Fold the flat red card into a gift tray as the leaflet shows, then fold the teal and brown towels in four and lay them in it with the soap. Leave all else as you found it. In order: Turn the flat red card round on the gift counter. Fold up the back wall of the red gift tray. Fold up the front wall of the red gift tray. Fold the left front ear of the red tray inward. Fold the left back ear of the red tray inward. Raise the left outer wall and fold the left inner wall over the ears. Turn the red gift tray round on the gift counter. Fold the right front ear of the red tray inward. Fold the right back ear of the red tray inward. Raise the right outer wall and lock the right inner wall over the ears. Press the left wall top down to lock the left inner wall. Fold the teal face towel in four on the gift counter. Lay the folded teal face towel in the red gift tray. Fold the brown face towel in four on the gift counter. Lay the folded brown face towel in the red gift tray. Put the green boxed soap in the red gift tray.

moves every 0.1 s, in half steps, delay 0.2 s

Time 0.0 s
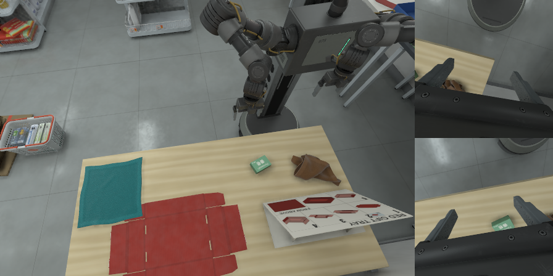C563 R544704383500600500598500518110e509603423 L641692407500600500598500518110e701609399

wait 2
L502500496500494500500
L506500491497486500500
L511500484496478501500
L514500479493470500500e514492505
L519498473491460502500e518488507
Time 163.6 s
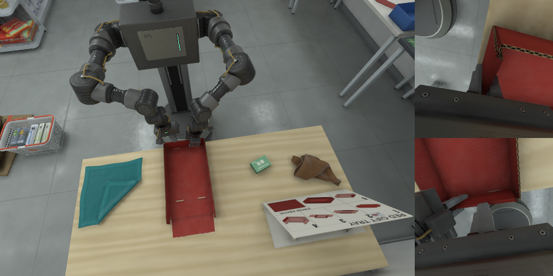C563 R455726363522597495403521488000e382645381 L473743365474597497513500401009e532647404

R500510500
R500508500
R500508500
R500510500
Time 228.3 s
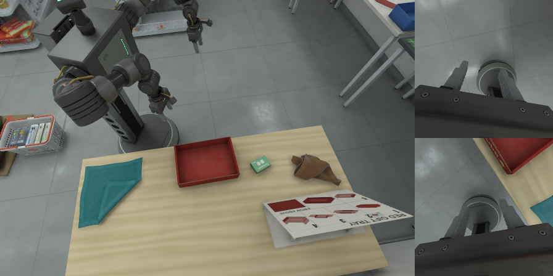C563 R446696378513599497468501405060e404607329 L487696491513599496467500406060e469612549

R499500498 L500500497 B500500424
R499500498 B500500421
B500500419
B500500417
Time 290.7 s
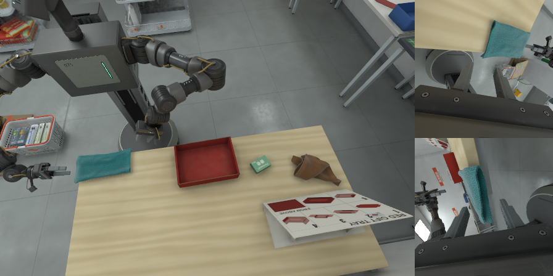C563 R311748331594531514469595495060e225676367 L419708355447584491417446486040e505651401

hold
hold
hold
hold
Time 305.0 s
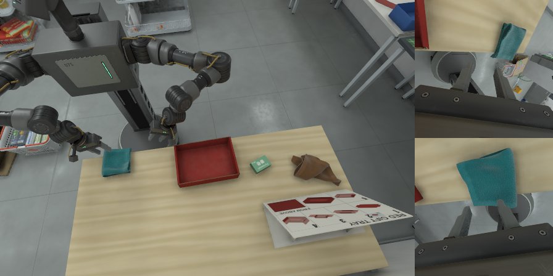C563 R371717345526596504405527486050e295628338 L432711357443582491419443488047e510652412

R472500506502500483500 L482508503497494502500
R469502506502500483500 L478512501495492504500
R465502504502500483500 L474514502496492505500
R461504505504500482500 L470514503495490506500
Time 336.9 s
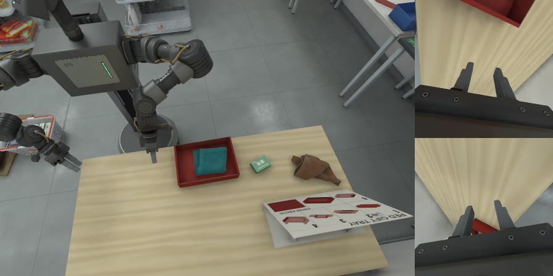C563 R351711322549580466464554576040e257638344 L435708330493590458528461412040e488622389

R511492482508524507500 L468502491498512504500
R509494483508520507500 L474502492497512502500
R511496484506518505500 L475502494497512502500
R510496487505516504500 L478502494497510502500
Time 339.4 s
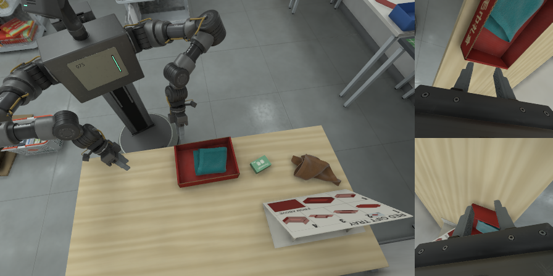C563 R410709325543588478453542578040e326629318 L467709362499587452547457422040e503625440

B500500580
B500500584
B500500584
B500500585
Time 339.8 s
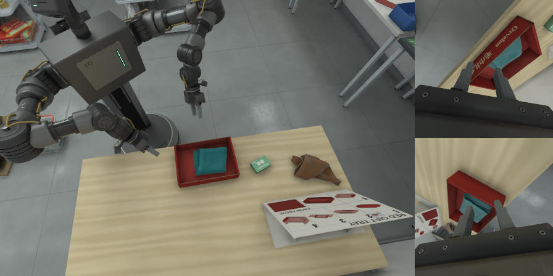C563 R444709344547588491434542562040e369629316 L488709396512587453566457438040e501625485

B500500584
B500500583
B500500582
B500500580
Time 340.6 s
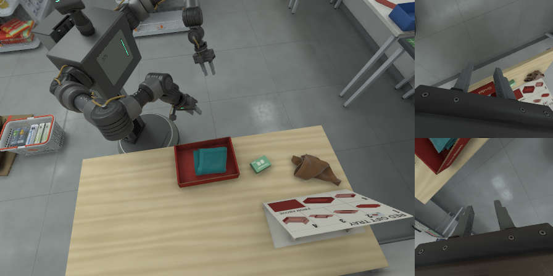C563 R485709396546588513413542526040e428629335 L501709462532587464587457475040e475625544

L499498498 B500500563
B500500558
B500500553
R499500498 B500500548
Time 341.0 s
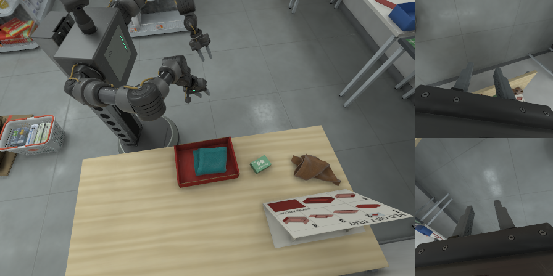C563 R495709424543588522410542507040e451629352 L497709492539587471590457493040e454625567

B500500543
L500500497 B500500536
B500500529
R500500497 B500500522
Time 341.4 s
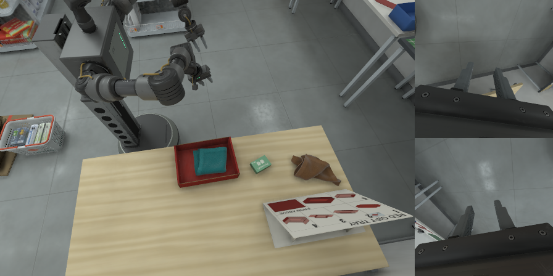C563 R498709445539588528410542494040e466629367 L490708513543587477590457507040e437625580

B500500516
R500500497 L500500497 B500500509
hold
B504500500
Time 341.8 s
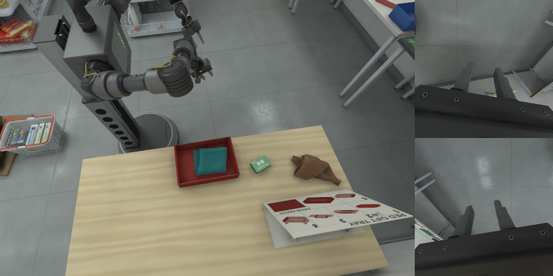C563 R498709455537588531410542487040e472629375 L486709522544587480590457513040e428625586

B509500500
L503500500 B514500500
B519500500
B525500499
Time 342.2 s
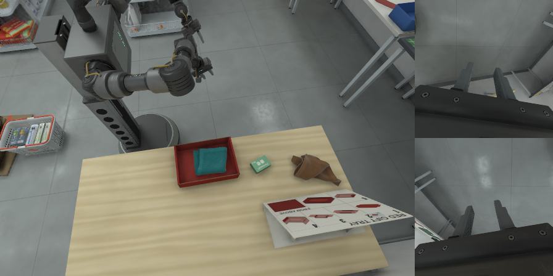C563 R500708456537588531410542487040e474629376 L487708522545587481589457514040e429625586

B530500499
B534500500
B538500500
R500500500 B543500500
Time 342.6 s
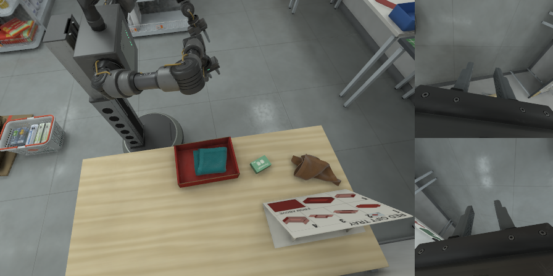C563 R510708458537588531410542487040e484629378 L497708524545587481589457514040e439625588

B547500500
B552500500
B556500499
B558500499
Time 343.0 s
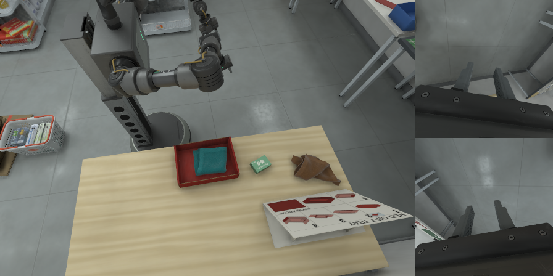C563 R531708461537588531410542487040e508629381 L518708527545587481589457514040e463625591

B561500500
B565500500
B568500500
B570500500
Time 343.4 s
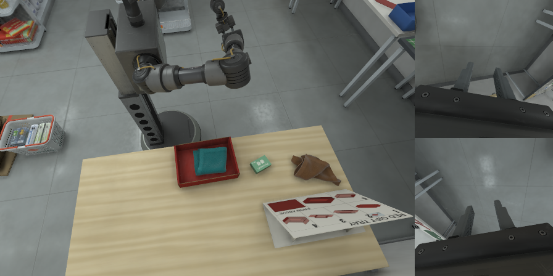C563 R553708464537588531410542487040e527629384 L540708530545587481589457513040e482625594

B570500500
B572500499
B574500499
B574500500
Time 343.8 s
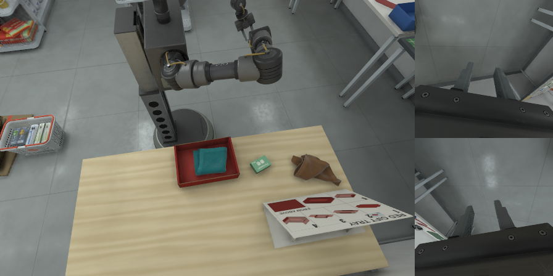C563 R583709468536588531410542487040e556629388 L570709535544588481590458513040e512625599

B574500500
B575500500
B575500500
B573500500
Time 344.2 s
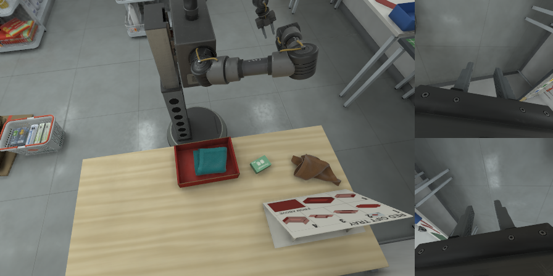C563 R615709473537588531410542487040e588629393 L602709540544587481590457513040e544625603

B573500499
B569500499
B570500500
B567500500
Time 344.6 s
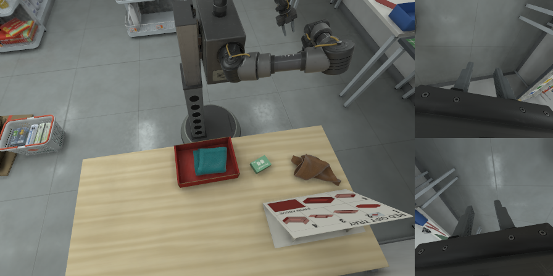C563 R647709478536588531410542487040e620629398 L634709544544588481590458513040e576625608

B564500500
B562500499
B558500500
B554500500
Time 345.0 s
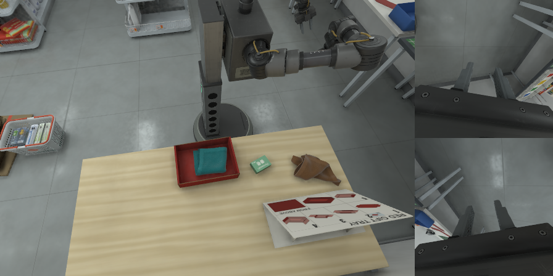C563 R679709483537588531410542487040e656629403 L667709549544587481590458513040e612625613

B551500500
B547500499
B543500500
B539500500
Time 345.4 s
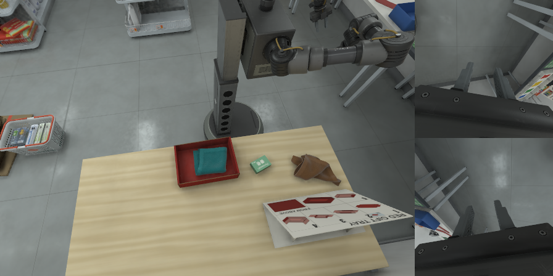C563 R699709485537588531410542487040e673629406 L687708552544587481590458513040e629625616

B534500500
B529500500
B524500500
B519500500
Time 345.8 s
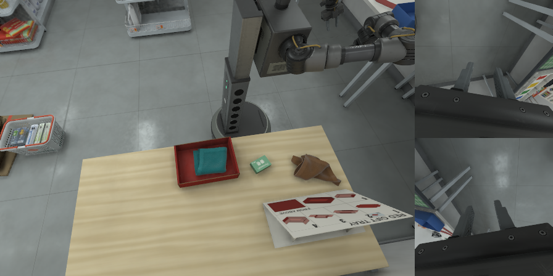C563 R717709488537588531410542487040e690629408 L704709554544588480590458513040e646625618

B513500500
B508500500
hold
B501500497
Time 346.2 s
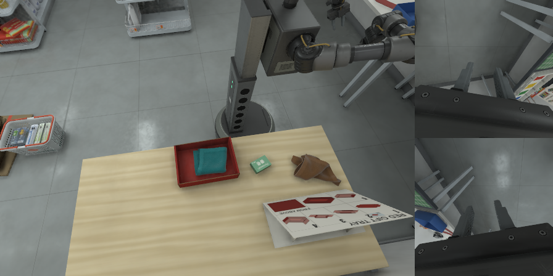C563 R725709489537588531410542487040e698629409 L713709556544588480590458513040e654625620

B500500491
B500500483
B500500476
R500500497500502500500 B500500470
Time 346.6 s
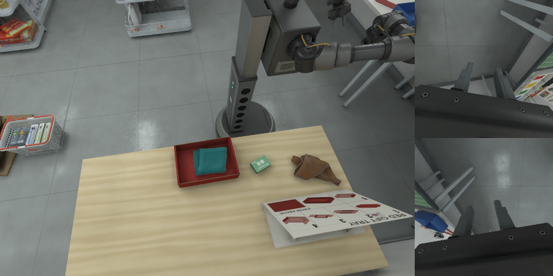C563 R725708488537588531410542488040e698629408 L714708555544587480590457512040e657625619

R500500497 L500500497 B500500464
B500500458
B500500453
R500500497 B500500447
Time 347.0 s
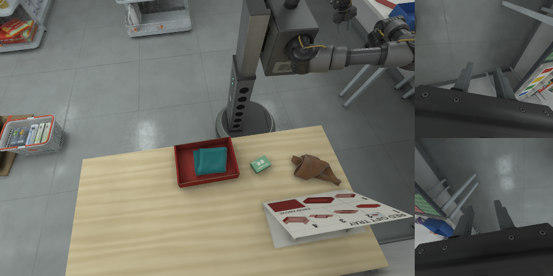C563 R725709475540588527409542497040e691629399 L719709543542587476590457504040e668625612

B500500442
L500498497 B500500437
L499498498500502500500 B500500433
B500500429
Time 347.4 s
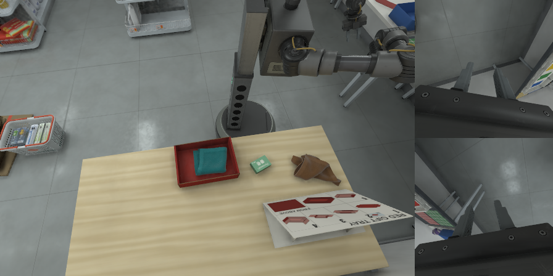C563 R721709453544588520410542511040e675629383 L726709521538587470590457490040e686625597

R497500500 L499500498 B500500425
B500500423
B500500420
R499498498 B500500418
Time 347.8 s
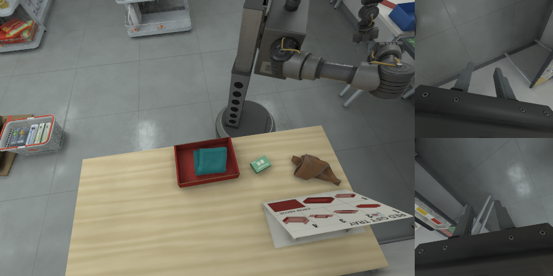C563 R707709421547588509415542532040e642629362 L729709485529587461585458468040e711625565

B500500416
B500500415
B500500417
B500500415
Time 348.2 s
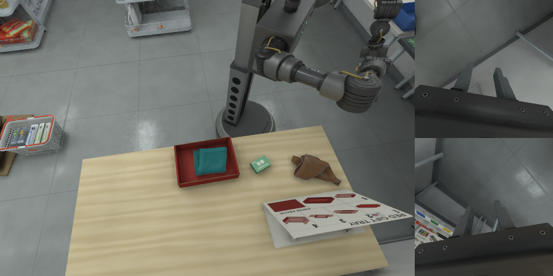C563 R689709395548588499424542550040e617629353 L724709454520587456576458450040e723625540

B500500417
B500500416
B500500419
B500500421
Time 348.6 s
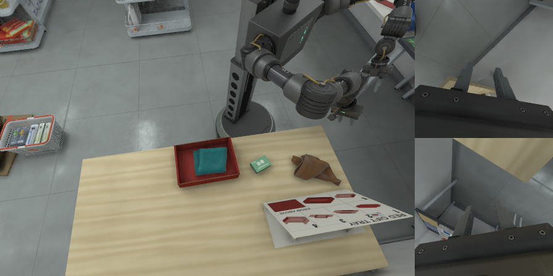C563 R662709372546588487439542567040e581629349 L710709419508588452561458433040e731625503

B500500424
B500500427
B500500433
R501500502 B500500436
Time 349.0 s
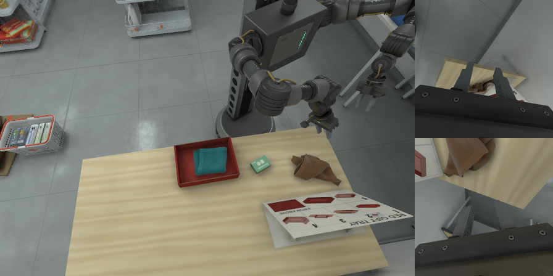C563 R631709357542588476457542580040e547629354 L689709391497588452543458420040e729625468

B500500440
L501500502 B500500445
B500500452
B500500457
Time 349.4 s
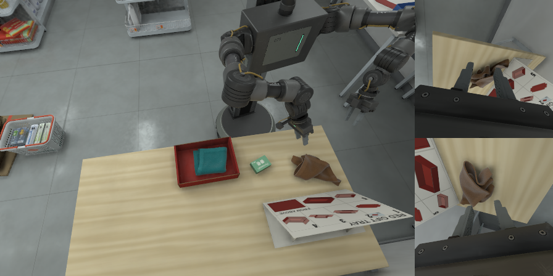C563 R604709350536588468474542587040e521629364 L668709372487587453526458413040e722625440

B500500462
R503500500 L501498502 B500500469
B500500475
L503500500 B500500482
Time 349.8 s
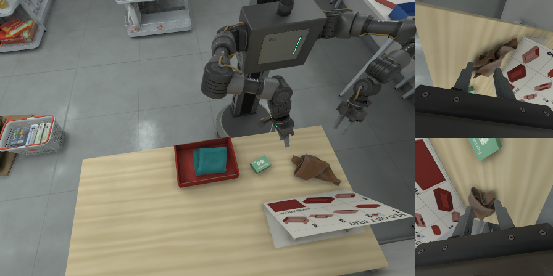C563 R585709348532588464486542590040e505629373 L651709362481587455514458411040e714625422

B500500488
R503498500 L504500502500498500500
hold
hold
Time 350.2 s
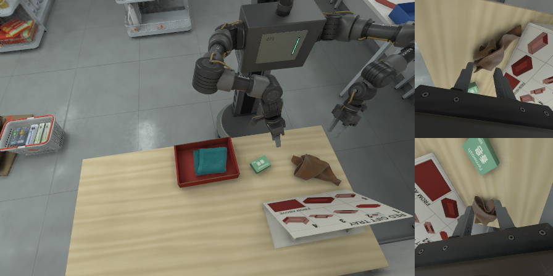C563 R577709349529588462491542590040e498629378 L644709358479587457509458410040e710625414

L500500500
hold
hold
L498502501498500501493
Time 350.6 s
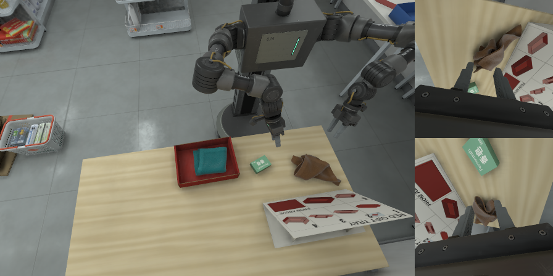C563 R577708349529588462491542590040e498629378 L644708359479588456510458410040e710625414

L497504502497500500500
L492508503494500499500
L488512504490500500497
L484516505488500501500
L479520506486500501500
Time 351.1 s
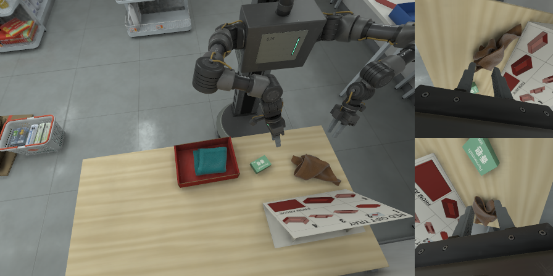C563 R577708349529588462491542590040e498629378 L643709359479587454510456411033e710625414

L475524504481500502500
L474528502480500500500
L473526501480500500500
L474526499480500500500
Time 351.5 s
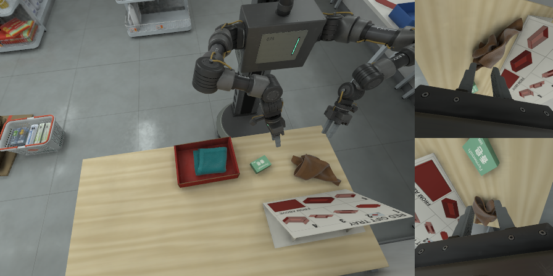C563 R577708349529588462491542590040e498629378 L639714360478581445510446416030e709630411

L476530498482498499500
L475530497482498499500
L475530494482500499500
L477530493480500497500
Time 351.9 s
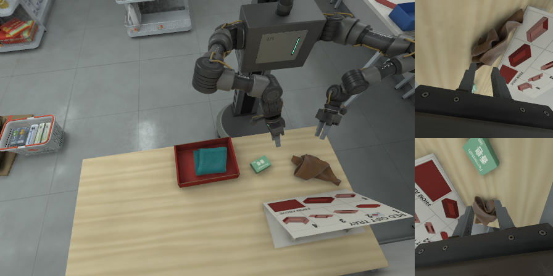C563 R577708349529588462491542590040e498629378 L634720360479572434511435425030e704638405

L479530489480500497500e485554484
L478530484483500498500e492560489
L481526482486500498500e503564500
L483524485488502497500
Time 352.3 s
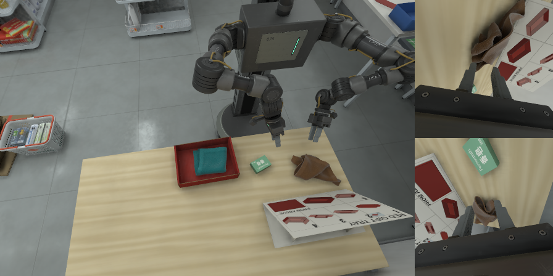C563 R577708349529588462491542590040e498629378 L628726358480563425510425435030e700649400

L487516487489502498500
L490512490492500499500
L494508492494500499500
L495504496497500500500
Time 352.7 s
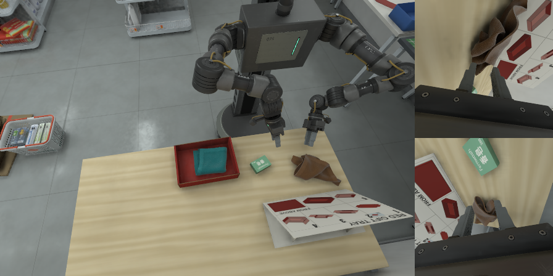C563 R577708349529588462491542590040e498629378 L625732355480556419508419442030e701661401

hold
L497500500
hold
L500500500
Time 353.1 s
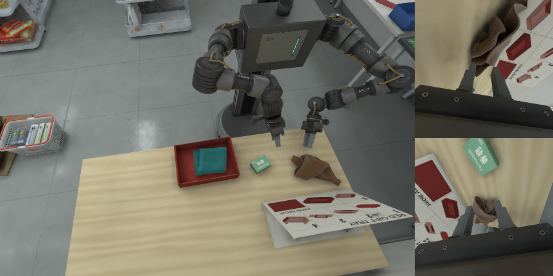C563 R577708349529588462491542590040e498629378 L624733353481554418508417444030e701665401

hold
L500500497
L499502496
L500504490
L501508484
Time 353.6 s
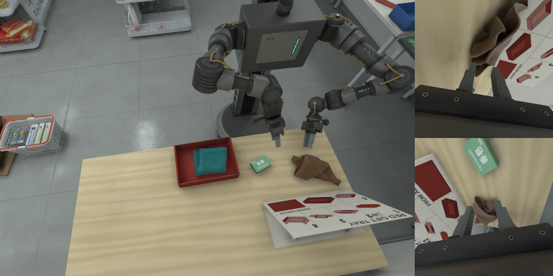C563 R577708349529588462491542590040e498629378 L624733353481554418508417444030e701665401

L499510478
L499510476
L499506473
L499504473
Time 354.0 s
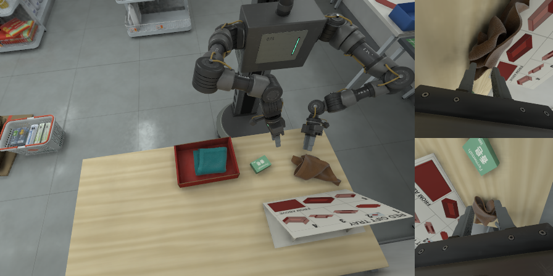C563 R577708349529588462491542590040e498629378 L624735349481554418508417444030e701666401

L498502471
L498500471
L498500474e490494493
L497500480
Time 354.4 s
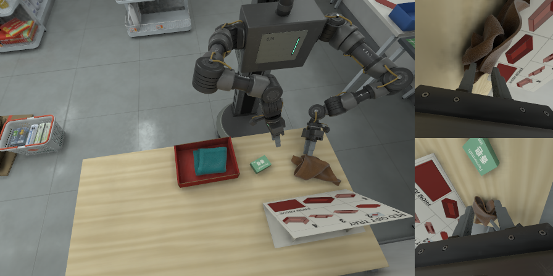C563 R577708349529588462491542590040e498629378 L624736343481554418508417444030e699666400

L497500487
L500500493
hold
hold
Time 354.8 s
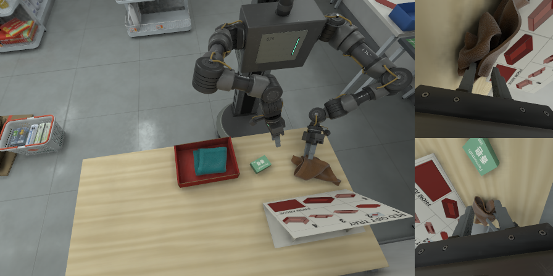C563 R577708349529588462491542590040e498629378 L623736339481554418508417444030e698665399

L500498500498500501493
hold
L500500500500500500500
hold
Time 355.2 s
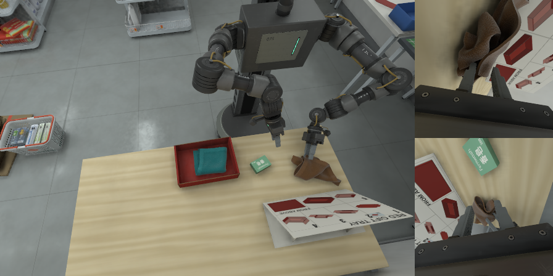C563 R577708349529588462491542590040e498629378 L623736339481553418509417445030e698666399

hold
hold
L500500500500500500493
hold
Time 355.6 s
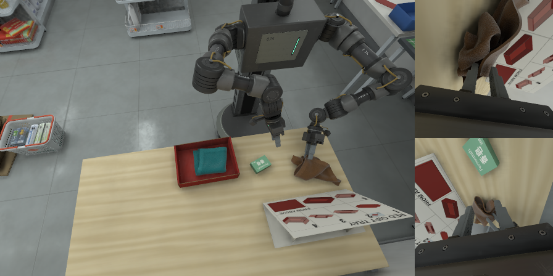C563 R577708349529588462491542590040e498629378 L623736339481553418508417444023e698665399

L500500500500500500494
hold
L500498500500500500497
hold
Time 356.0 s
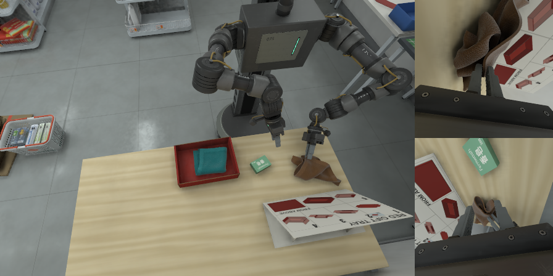C563 R577708349529588462491542590040e498629378 L623736339481553418508417444010e698665399

L501500502500500500497
hold
L500500500
hold
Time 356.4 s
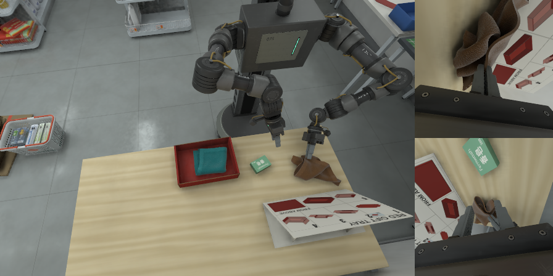C563 R577708349529588462491542590040e498629378 L623736339481553418508417444003e698665399

hold
L498500501500500500504
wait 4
R501500502500502500493 L500498500
R503502500500504497500 L502496499500502500500
R506506501499506496493 L503494500501504502500
R508510501501508494500 L503494500502504503500
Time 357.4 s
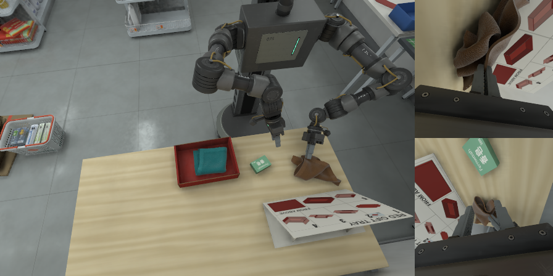C563 R577709349529588462492542590037e499629378 L623736339481554418508417444003e698665399

R512512503502512493500 L504492499504506505500
R515514503501514492500 L504488499505508506500
R519518505502516489500 L506486498506508508500
R521520504500520487500 L509486498507510510500
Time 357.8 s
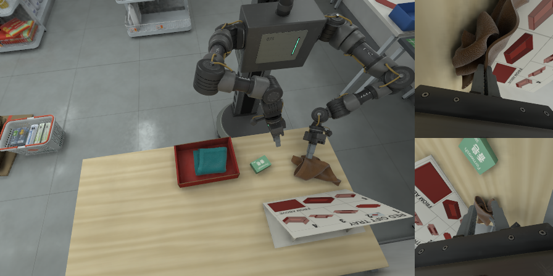C563 R579711349530586460501542591030e500632377 L624734339476555420508419442003e701663401

R524522505500522487500 L509484498507512510500
R526524505500522487500 L509484498508512511500
R528524504502522486500 L509484498508510511500
R525524503502522486500 L509484498508510511500
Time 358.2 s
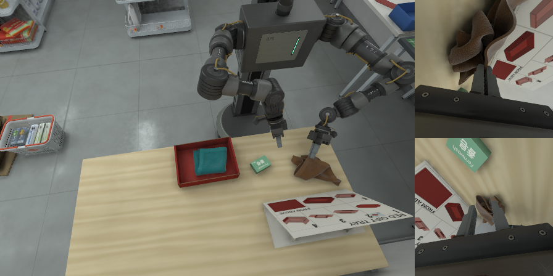C563 R583715350532584456515541590030e504635375 L625731338468557424509422438003e705661403

R525522503500520487500 L509486498508510511500
R527524502500518487500 L509486498510512513500
R528524501500518487500 L510486497508512514500e521490517
R527524499502518489500 L510486497508510514500e518490514
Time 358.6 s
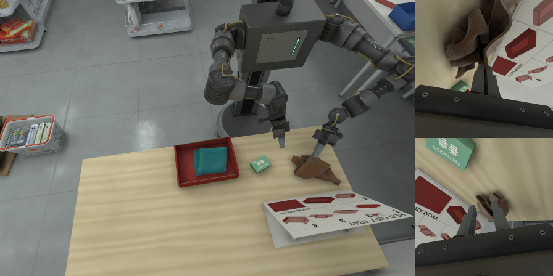C563 R589720350533581452534538586030e510641373 L627728338458558431510427433003e710659407

R528522497500518490500 L510486497508510514500e515492513
R528524497500516490500 L510488497508512514500e515496513
R529522495500516490500 L510490497510510513500e511498512
R528520494501514492500 L510490497510510513500
